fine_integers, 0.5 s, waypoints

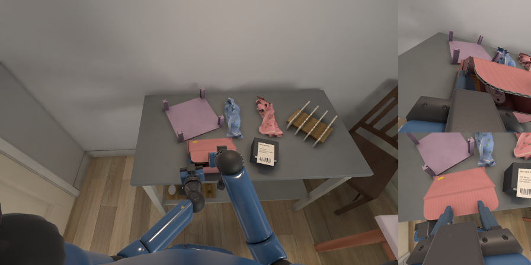R 487 -30 193, 54 10 -84, 18 -98 0, 60. L 515 91 105, 94 20 -28, 23 -97 5, 2. Base. Camera 102 7 891, 58 6 -81, 11 -99 0
48711,-3010,19299,-29476,-2732,-8745,6001,51493,9075,10487,-24200,-3231,-18199,190,0,0,0

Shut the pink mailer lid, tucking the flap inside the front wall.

47474,-3282,16708,-29488,-2702,-8710,6001,51594,9082,10597,-24416,-3340,-17978,0,-13,6,1
